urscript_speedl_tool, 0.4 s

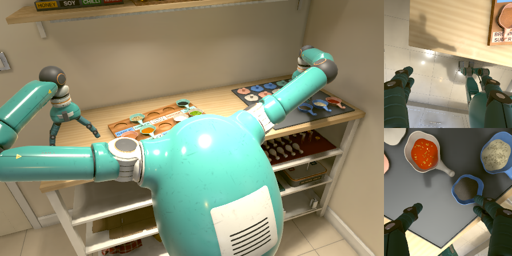R 526 634 1210, -2 100 1, 87 2 -49, 98, tips 0 -58 146, 12 57 146, -12 57 147. L -433 522 729, 0 100 0, 90 0 44, 126, tips 0 75 145, 12 -74 147, -12 -74 147. Base. Camera 1578, -2 56 83, 100 4 0

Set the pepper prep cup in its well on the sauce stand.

speedl(in_tool([0.043, 0.104, 0.031, 0.00, 0.01, 0.03]), a=5) # right
rq_move(54) # right
set_thumb([0.000, 0.000, 0.000]) # right
set_index([0.000, 0.000, 0.000]) # right
set_middle([0.000, 0.000, 0.000]) # right
speedl(in_tool([0.000, 0.000, 0.000, 0.00, 0.00, 0.00]), a=5) # left
rq_move(0) # left
set_thumb([0.000, 0.000, 0.000]) # left
set_index([0.000, 0.000, 0.000]) # left
set_middle([0.000, 0.000, 0.000]) # left
set_base([0.000, 0.000, 0.000])
